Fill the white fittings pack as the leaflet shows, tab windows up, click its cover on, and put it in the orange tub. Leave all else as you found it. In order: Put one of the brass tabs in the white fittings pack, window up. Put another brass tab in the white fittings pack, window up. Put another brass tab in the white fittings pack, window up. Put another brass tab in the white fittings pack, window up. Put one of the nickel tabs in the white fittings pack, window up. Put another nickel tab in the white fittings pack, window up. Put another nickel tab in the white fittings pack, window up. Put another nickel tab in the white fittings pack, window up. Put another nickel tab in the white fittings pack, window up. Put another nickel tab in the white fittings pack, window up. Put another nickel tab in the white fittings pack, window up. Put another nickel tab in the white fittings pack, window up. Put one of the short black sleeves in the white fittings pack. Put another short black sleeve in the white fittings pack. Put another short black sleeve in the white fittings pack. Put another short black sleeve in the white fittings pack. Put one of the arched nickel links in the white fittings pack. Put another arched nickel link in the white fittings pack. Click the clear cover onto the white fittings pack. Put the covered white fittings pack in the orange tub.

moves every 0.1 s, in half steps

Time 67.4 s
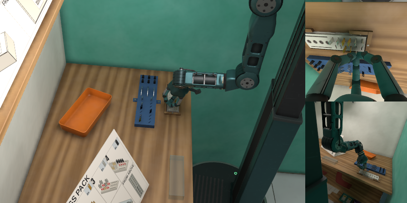C545 R537816566475596511448497415000t500493653i507504652m495503651e605743535

Ri494495496
R500502500i494495496
R500504500i494495496
R498506500i495495497
R498508500i495495497
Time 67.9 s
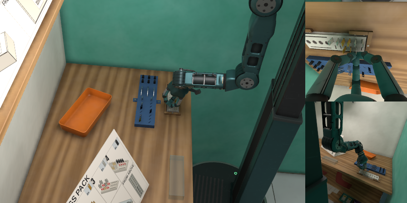C545 R537817566475596511448497415000t500493653i507504652m495503651e605743535

R500510502i495495497
R502510502i494495496
Ri494495496
Ri494495496
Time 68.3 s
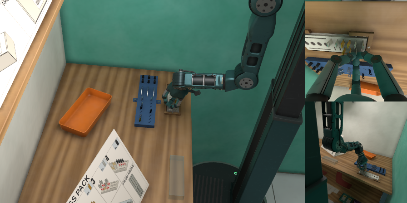C545 R537819567475596511448497415000t500493653i507504652m495503651e604743535

Ri495495497
Ri495495497
Rt500505498i496496498m502499499
R500500498t500502499i498498499m501500500
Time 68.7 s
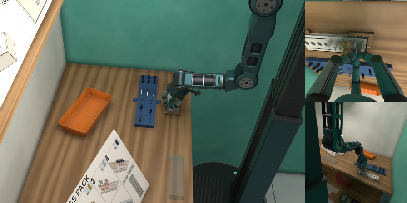C545 R537819567475596511448497415000t500493653i507504652m495503651e604743535

Rt500499500i500500499m499500500
R500498498t500499500i501501500m499501500
Rt500498500i502501500m498501500
Rt500498500i502501500m497501500
